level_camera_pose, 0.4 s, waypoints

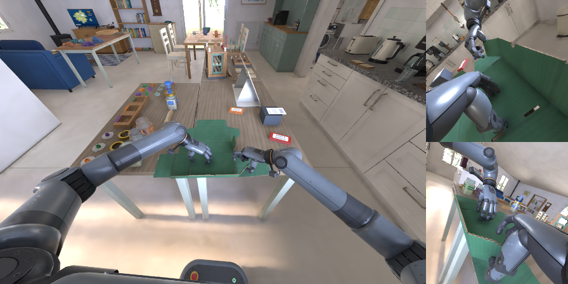R 129 556 402, -38 92 7, -68 -33 65, 33, tips 17 12 110, 27 80 112, 6 44 75, -13 40 67. L -68 583 444, 1 100 1, -100 1 2, 58, tips 13 -10 123, 27 -84 125, 6 -86 124, -16 -86 121. Base. Head 4 45. Camera 1421, 0 71 70, 100 0 0
R532639350462592507432467565033t500500500i500500500m500500500r500500500 L483646361501600501400501502058t500500500i500500500m500500500r500500500 B500500500 E500500

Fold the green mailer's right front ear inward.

R522636354461592503427467560033 L482651360502600499400502501061t504502501i500498500
